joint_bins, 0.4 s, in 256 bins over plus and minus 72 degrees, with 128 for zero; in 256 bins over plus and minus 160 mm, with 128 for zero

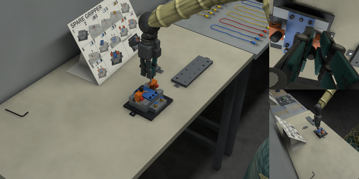R joints 133 13 15 85 -25 -53 6, 856 -227 136, 0 0 -100, 19 -98 0, 14. Torso joints 613. Base. Camera -152 729 1164, 59 -51 -63, -66 -75 0

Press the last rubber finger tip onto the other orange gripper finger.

126 128 128 128 128 131 128 0 128 128 128 128
